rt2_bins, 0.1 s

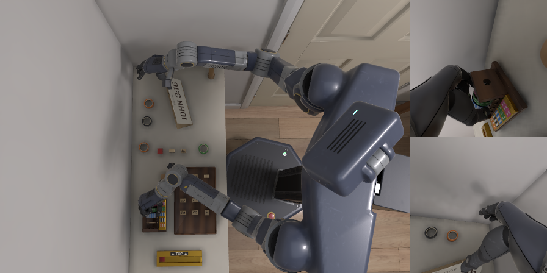R 602 -212 191, 3 26 -97, 99 -11 0, 96, tips 15 -12 123, 21 106 124, 4 106 125, -13 107 122, -28 104 102. L 506 271 42, -19 71 -68, -97 -26 0, 22, tips 15 -21 124, 15 -72 125, 6 -44 66, -10 -41 59, -21 -40 53. Base. Camera 322 128 1405, 4 -15 -99, -97 -24 0

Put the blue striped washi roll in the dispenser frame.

0 128 128 128 128 128 128 0 128 128 128 128 128 128 128 128 128 128 128 128 128 128 128 128 128 129 128 128 128 192 127 130 128 128 126 128 128 128 128 128 128 128 128 128 128 128 128 128
